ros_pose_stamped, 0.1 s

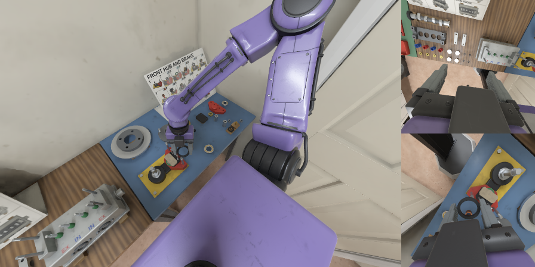R 325 -179 157, -14 14 -98, 71 70 0, 53. L 420 429 379, 0 0 -100, 0 -100 0, 94. Base. Head -46 56. Camera 99 -51 659, 39 -40 -83, -72 -70 0
right_pose: {position: {x: 0.3254, y: -0.1791, z: 0.1570}, orientation: {x: -0.383, y: -0.918, z: -0.038, w: 0.093}}
right_gripper: {position: 0.0532}
left_pose: {position: {x: 0.4198, y: 0.4288, z: 0.3790}, orientation: {x: -1.000, y: 0.000, z: 0.000, w: 0.001}}
left_gripper: {position: 0.0940}
base: {forward: 0.0000, left: 0.0000, turn_left: 0.000}
head: {pan: -0.800, tilt: 0.982}

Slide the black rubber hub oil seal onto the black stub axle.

right_pose: {position: {x: 0.3491, y: -0.1145, z: 0.1679}, orientation: {x: -0.382, y: -0.918, z: -0.042, w: 0.096}}
right_gripper: {position: 0.0433}
left_pose: {position: {x: 0.4201, y: 0.4294, z: 0.3788}, orientation: {x: -1.000, y: 0.000, z: 0.000, w: 0.000}}
head: {pan: -0.798, tilt: 0.981}
